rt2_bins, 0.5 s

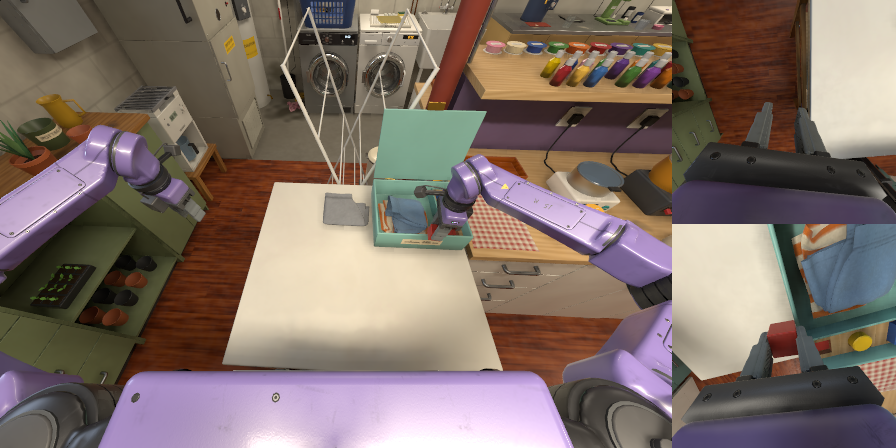R 479 -293 144, 0 0 -100, 99 -17 0, 35. L 479 373 229, 13 -4 -99, -31 -95 0, 33. Base. Head 0 55. Camera 122 0 687, 57 0 -82, 0 -100 0

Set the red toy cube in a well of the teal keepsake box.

0 159 74 119 127 128 142 254 128 128 128 128 128 128 165 128 128 128 128 128
